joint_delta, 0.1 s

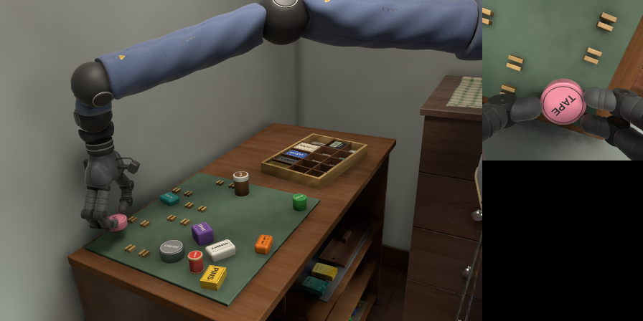R joints 101 -15 -127 40 -71 36 52, 964 188 67, 0 -1 -100, -10 100 -1, 40, tips 0 -33 159, 15 30 160, -15 30 161. Torso joints 586. Camera 321 902 597, 36 -84 -40, -93 -36 -7

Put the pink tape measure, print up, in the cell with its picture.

R535556537603500466567485t500506498i500496498m500495498
